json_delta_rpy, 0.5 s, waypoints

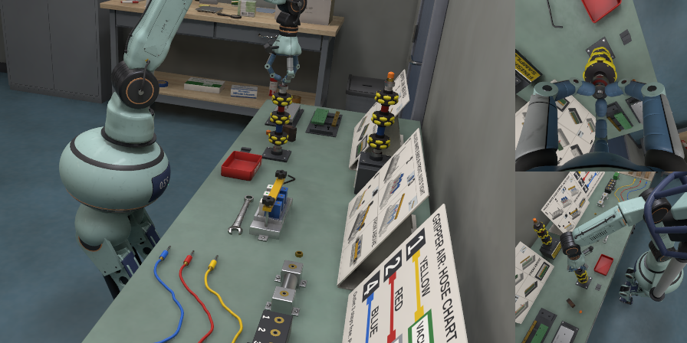R 370 278 267, 0 -1 -100, -47 88 -1, 18, tips 0 -18 133, 13 7 133, -15 9 132. Base. Camera 634 -1489 755, -16 89 -42, 97 21 8

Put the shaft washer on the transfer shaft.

{"arm": {"position": {"x": 0.0, "y": -0.7, "z": -11.1}, "grip": 0.02, "thumb": {"thumb_x": 0.0, "thumb_y": 11.1, "thumb_z": -8.0}, "index": {"index_x": -12.4, "index_y": -7.9, "index_z": -9.5}, "middle": {"middle_x": 14.0, "middle_y": -9.0, "middle_z": -10.0}}, "base": {"forward": -0.6, "left": 0.0, "turn_left": 0.0}}
